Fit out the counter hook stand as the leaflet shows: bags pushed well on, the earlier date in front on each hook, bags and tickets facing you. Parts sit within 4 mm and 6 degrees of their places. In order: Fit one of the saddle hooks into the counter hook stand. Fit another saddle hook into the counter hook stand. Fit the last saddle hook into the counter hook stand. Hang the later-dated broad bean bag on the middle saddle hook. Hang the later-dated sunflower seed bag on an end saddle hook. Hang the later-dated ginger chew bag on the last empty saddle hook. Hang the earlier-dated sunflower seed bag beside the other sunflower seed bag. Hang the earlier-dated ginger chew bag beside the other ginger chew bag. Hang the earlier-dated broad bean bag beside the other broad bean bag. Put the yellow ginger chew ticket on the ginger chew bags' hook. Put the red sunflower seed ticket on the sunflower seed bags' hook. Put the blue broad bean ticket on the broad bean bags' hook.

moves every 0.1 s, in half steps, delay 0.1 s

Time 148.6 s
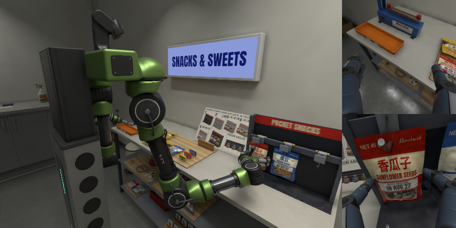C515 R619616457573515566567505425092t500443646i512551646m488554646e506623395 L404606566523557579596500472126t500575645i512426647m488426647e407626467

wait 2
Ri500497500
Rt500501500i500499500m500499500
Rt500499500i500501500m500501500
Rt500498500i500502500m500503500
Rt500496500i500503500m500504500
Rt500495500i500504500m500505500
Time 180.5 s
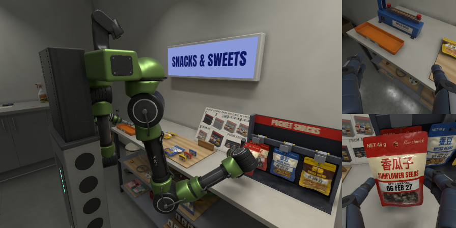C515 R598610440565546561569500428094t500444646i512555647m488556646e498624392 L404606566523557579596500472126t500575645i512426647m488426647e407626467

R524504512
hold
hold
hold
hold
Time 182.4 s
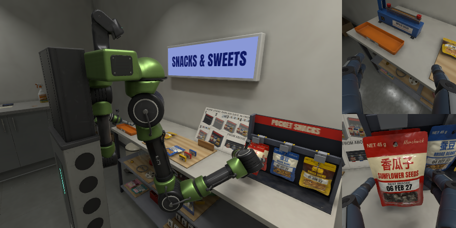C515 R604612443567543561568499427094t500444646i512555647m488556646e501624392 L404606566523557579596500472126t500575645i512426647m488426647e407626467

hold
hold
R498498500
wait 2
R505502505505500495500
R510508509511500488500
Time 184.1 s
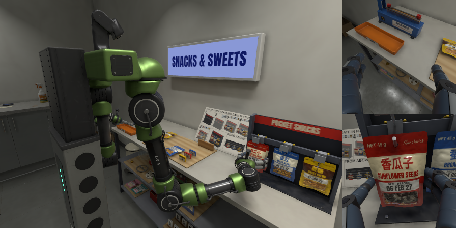C515 R614616452573504568568499427094t500444646i512555647m488556646e499624393 L404606566523557579596500472126t500575645i512426647m488426647e407626467

hold
R500502500
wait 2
Ri500499500
Rt500501500m500499500
Rt500499500i500501500m500501500
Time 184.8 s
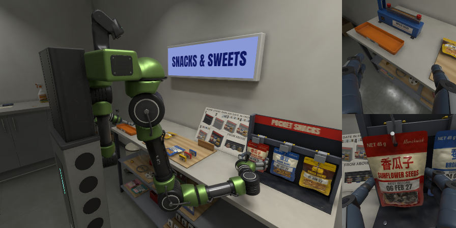C515 R615616453573499568568499427095t500444646i512556647m488556646e500624393 L404606566523557579596500472126t500575645i512426647m488426647e407626467

Rt500498500i500502500m500502500
Rt500496500i500504500m500504500
Rt500495500i500505500m500505500
Rt500495500i500506500m500506500
Rt500496500
hold
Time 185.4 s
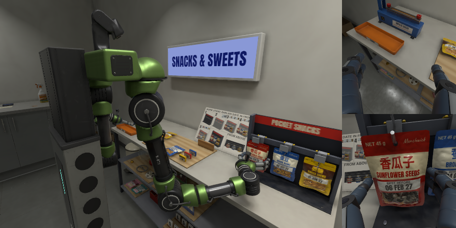C515 R615617453573499568568499427107t500437646i512562647m488562647e500624393 L404606566523557579596500472126t500575645i512426647m488426647e407626467

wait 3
R478498482498500501500t500499500
R457496465495500503500
R439490454489500512500
R433482455483500519500
R429476460477500527500
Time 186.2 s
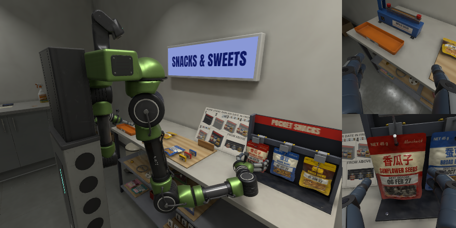C515 R609616449573502568568499427111t500435646i512563647m488563647e495625392 L404606566523557579596500472126t500575645i512426647m488426647e407626467

R430474465472500532500
R428474476469500534500
R426476490469500536500
R420480516469500536500
R422484534469500534500
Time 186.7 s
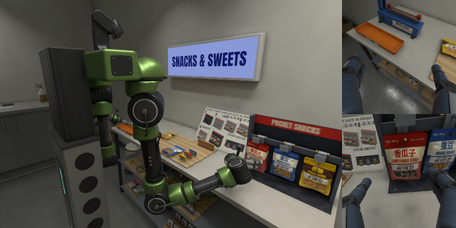C515 R595612443570531565568500427111t500435646i512563647m488563647e487626392 L404606566523557579596500472126t500575645i512426647m488426647e407626467

R442490533478500523500
hold
hold
R496498501
hold
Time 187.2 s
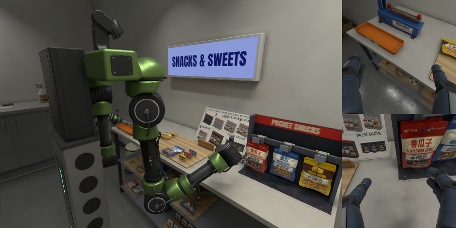C515 R585611447564549559568500427111t500435646i512563647m488563647e487626392 L404606567523558579596500472126t500575645i512426647m488426647e407626467

R498498500500500500500
hold
hold
B500502504
B501507516
B503515533
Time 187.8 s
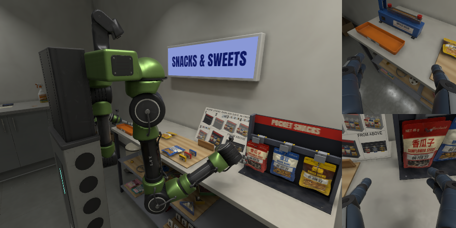C515 R584611449563550560569500427111t500435646i512563647m488563647e487626393 L402606566522557579596500473126t500575645i512426647m488426647e407626467

B504522548
B504527559
B505529564
R497498497 L497500497 B505529563
B504526557
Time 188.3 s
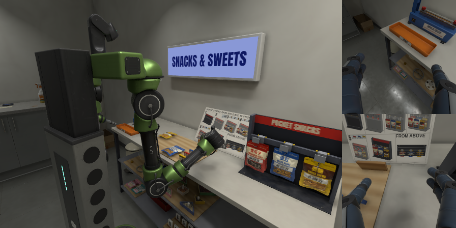C515 R566611492550550571582500443111t500435646i512563647m488563647e483626414 L364607569505558582600500493126t500575645i512426647m488426647e391626472

B503521547
B502514533
B501507516
hold
hold
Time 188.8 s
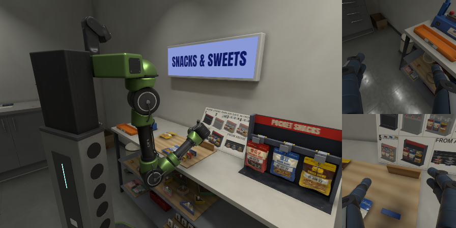C515 R550611515540550577589499454111t500435646i512563647m488563647e477626430 L339607566495558582600500506126t500575645i512426647m488426647e377626474

hold
hold
hold
hold
hold
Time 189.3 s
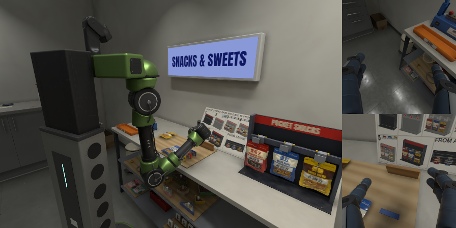C515 R550611515540550577589500454111t500435646i512563647m488563647e477626430 L340607566495558582600500506126t500575645i512426647m488426647e377626474

hold
R475502535488502507500
R449504574476506515500
R427504604468508521500
R421506615465508524500
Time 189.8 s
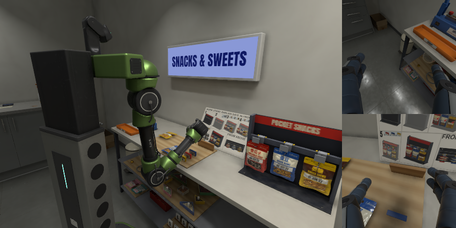C515 R546612521539558572588500452111t500435646i512563647m488563647e479625431 L340606566495557582600500506126t500575645i512426647m488426647e377626474

R418506616463508526500
R418506616463508526500
R418504616463508526500
R418504616463508524500
R418504618463508524500
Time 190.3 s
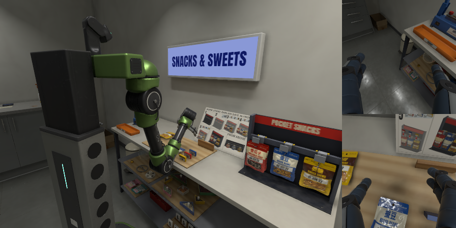C515 R530614545530581551584502446111t500435646i512563647m488563647e488622448 L340606566495558582600500506126t500575645i512426647m488426647e377626474

R418506618463506524500
R418506618465506526500
R420506616465508526500
R420508616465508526500
R420508616463508524500
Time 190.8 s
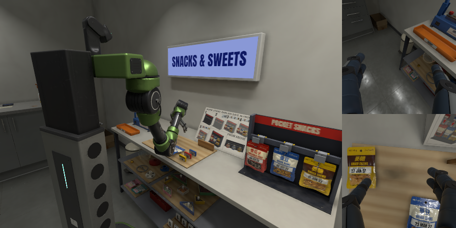C515 R513616570517595526581502441111t500435646i512563647m488563647e491611474 L340607566495558582600500506126t500575645i512426647m488426647e377626474

R422508617463508524500
R425510615465508524500
R432518601470506522500
R443532583477506519500
R463556553485504513500
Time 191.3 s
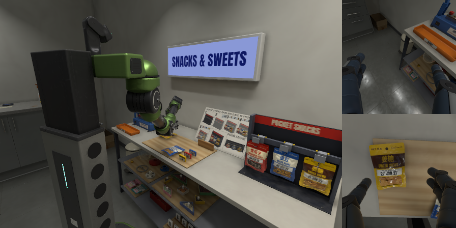C515 R497620593501600500577499437111t500435646i512563647m488563647e490590499 L340607566495558582600500506126t500575645i512426647m488426647e377626474

R481570526
R494558507
R500534500
hold
hold
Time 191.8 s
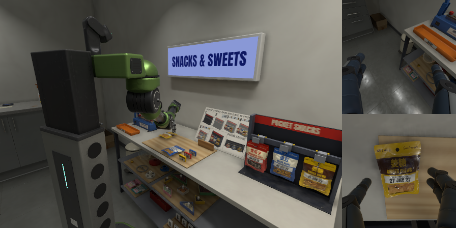C515 R493630598497600494576499436111t500435646i512563647m488563647e490582505 L340607566495558582600500506126t500575645i512426647m488426647e377626474

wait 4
R503498497
hold
hold
hold
R495512486t500502500i500499500m500499500
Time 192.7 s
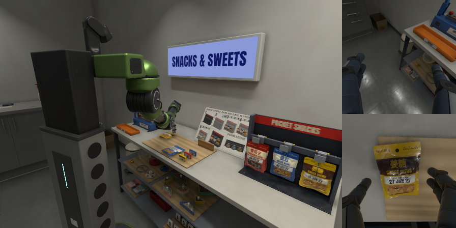C515 R493630598497600495577499436111t500435646i512563647m488563647e490582505 L340607566495558582600500506126t500575645i512426647m488426647e377626474

R489526477i500498500m500497500
R487536476i500499500m500499500
R492540484t500502500i500498500m500498500
R496538491t500500499i500500499m500501500
R498538493
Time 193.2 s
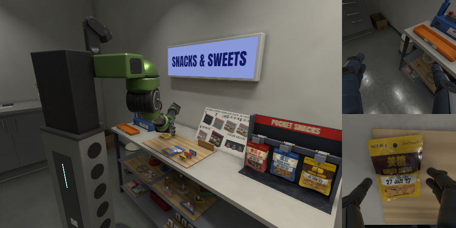C515 R492635595497600495576499436107t500437646i512562647m488561647e489587502 L340607566495558582600500506126t500575645i512426647m488426647e377626474

R499526496t500499500i500501500m500501500
hold
hold
hold
hold
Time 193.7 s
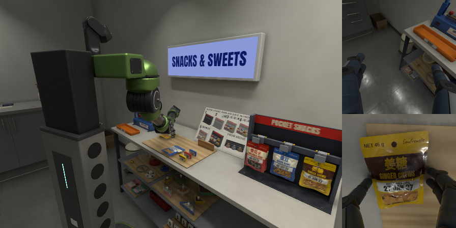C515 R492640594497600495576499436108t500437646i512562647m488562647e488588501 L340607566495558582600500506126t500575645i512426647m488426647e377626474

Rt500504500i500495500m500495500
hold
Rt500504500i500495500m500495500
Rt500499500i500494500m500499500
Ri500494500
Rt500501500i500499500
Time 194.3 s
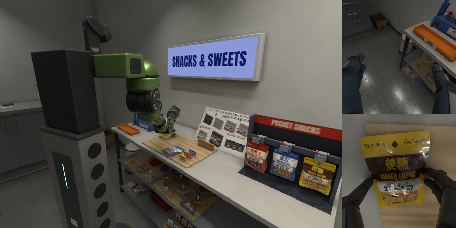C515 R492640594497600495576499436102t500439646i512558646m488558646e488588501 L340607566495558582600500506126t500575645i512426647m488426647e377626474

Rt500506501i500498501m500496501
Rt500507501i500497501
Ri500496501
hold
Rt500504500m500496500
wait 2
Rt500504501i500494501m500495501
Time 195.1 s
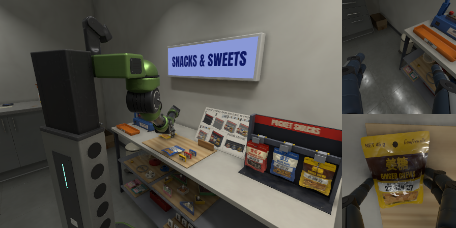C515 R492640594497600495576499436098t500442646i512557646m488557647e488588501 L340607566495558582600500506126t500575645i512426647m488426647e377626474

R499494496
R499466496i500495500m500496500
R501432496t500503500m500497500
R504410491i500498500
R511406480502500499500
R525422457505502495500
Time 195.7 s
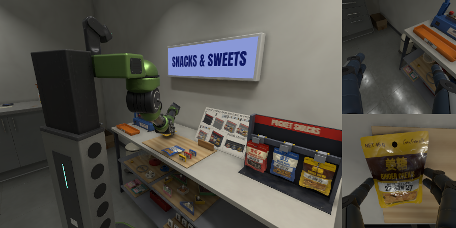C515 R492632594497600495577499436096t500442646i512555646m488555647e488588501 L340607566495558582600500506126t500575645i512426647m488426647e377626474

R539442433508502492500
R554462406511502488500
R564476388514502485500
R569484377516502485500
R572488371516504483500t500502500
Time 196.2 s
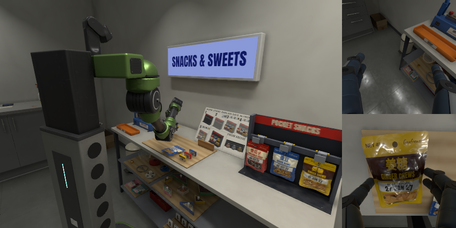C515 R500621581503600502576499435095t500443646i512555646m488555647e490598491 L340607566495558582600500506126t500575645i512426647m488426647e377626474

R572490371516504483500
R572490371514502483500
R572490371514502483500t500503500i500497500m500497500
R574490372516502483500
R574492372516504483500
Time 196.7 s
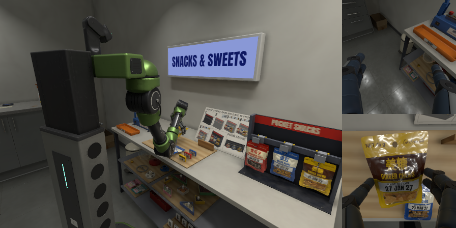C515 R515618556514598514574499433095t500443645i512555646m488555647e491613471 L340606566495558582600500506126t500575645i512426647m488426647e377626474

R574492372516504483500
R572490373514502483500
R568490381514502485500
R548492413511502488500
R526496451
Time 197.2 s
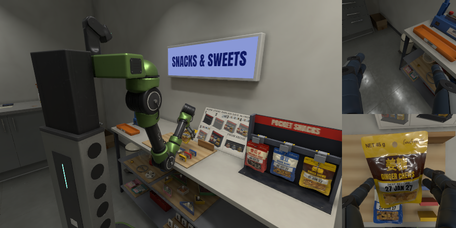C515 R529616533525594525573499432094t500443645i512554646m488554647e490621452 L340606566495557582600500506126t500575645i512426647m488426647e377626474

hold
hold
hold
hold
B499497496
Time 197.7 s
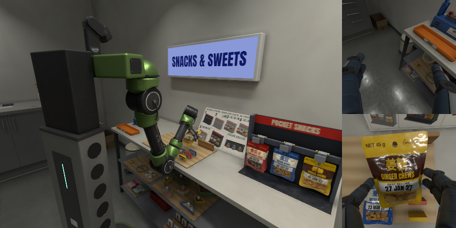C515 R533616524529592528572498431094t500443645i512554646m488554647e489622447 L340607566495558582600500506126t500575645i512426647m488426647e377626474

B495488484
B489477467
B484467452
B480459441
B478455436
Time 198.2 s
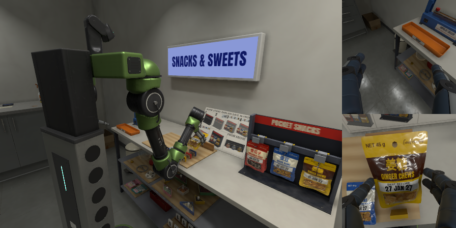C515 R547616506531592525566498425094t500443645i512554646m488554647e496622432 L358607565503558582600500497126t500575645i512426647m488426647e387626469

B478455435
B480459440
B483466450
B488476464
B494488481
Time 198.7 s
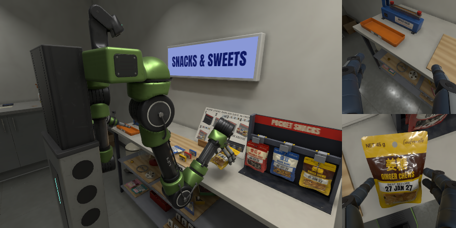C515 R574616451536592518547499412094t500443645i512554646m488554647e508622393 L404606552521557579597501474126t500575645i512426647m488426647e410626453

R497498505498500500500
hold
Rt500504501i500497501m500497500
hold
hold
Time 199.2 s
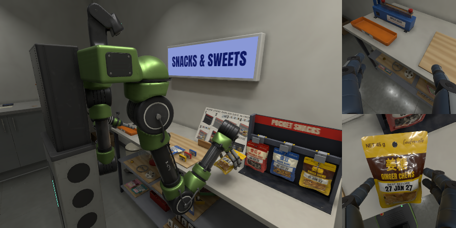C515 R577616445536592516544498410093t500444645i512554646m488554647e509622387 L410607551524558578596500471126t500575645i512426647m488426647e412626451

hold
hold
hold
R530494470506496491500
R560490438512492482500
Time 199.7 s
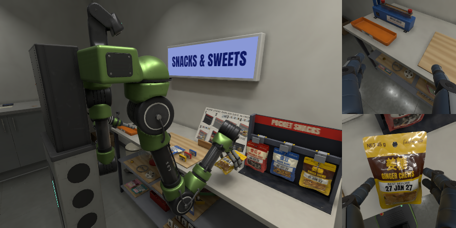C515 R577616444536592516544498410092t500444646i512554647m488554647e509622387 L410606550524558578596500471126t500575645i512426647m488426647e412626450

R585488414516488477500
R593486407519486474500
R595486406519486472500
R597486406519486472500
R597486406519486472500
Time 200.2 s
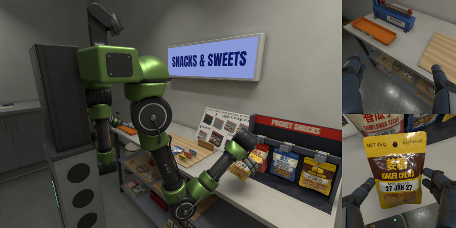C515 R593614429547583529551501414092t500444646i512554647m488554646e511622381 L410606550524557578596500471126t500575645i512426647m488426647e412626451

R597486406519486472500
R595486404519488472500
R595486404517488473500
R595486404517488473500
R595486406517488473500
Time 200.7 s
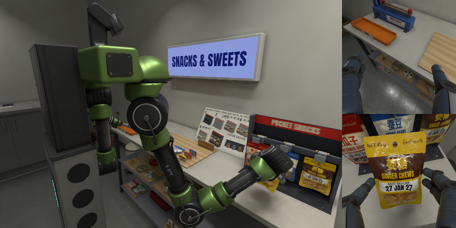C515 R613611411558568545560502420092t500444646i512554647m488554646e519620373 L410606550524557578596500471126t500575645i512426647m488426647e412626451

R594488412519488474500
R593490422516488475500
R587494445513490479500
R581500470510494484500
R572506499
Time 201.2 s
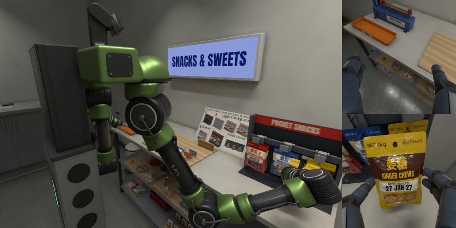C515 R633609394564551558567500426092t500444646i512554647m488554646e531613365 L410606550524557578596500471126t500575645i512426647m488426647e412626451

R564508518
R542506521
R521502513
hold
hold
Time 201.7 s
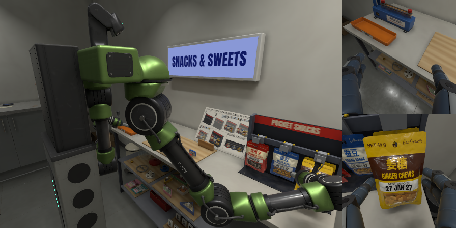C515 R645610396565547560568499427092t500444646i512554647m488554646e539608364 L410606550524557578596500471126t500575645i512426647m488426647e412626451

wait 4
R496498501
hold
hold
R496496501
hold
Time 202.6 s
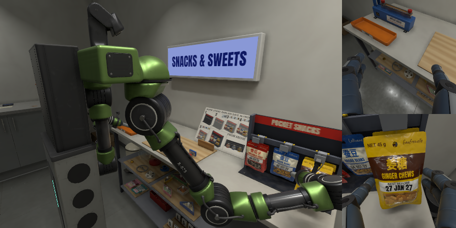C515 R645610396565547560568499427092t500444646i512554647m488554646e539608364 L410606550524557578596500471126t500575645i512426647m488426647e412626450

hold
hold
R503502503502500499500
R507504504503500495500
R509506506
R509506506
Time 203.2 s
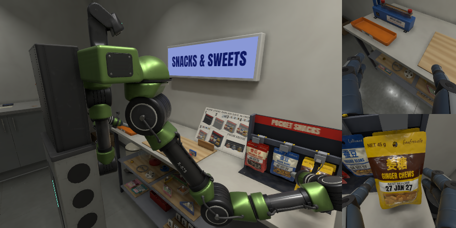C515 R646611397566545560568499427092t500444646i512554647m488554646e539608365 L410606550524557578596500471126t500575645i512426647m488426647e412626450

R508506508
R508504508
hold
hold
hold
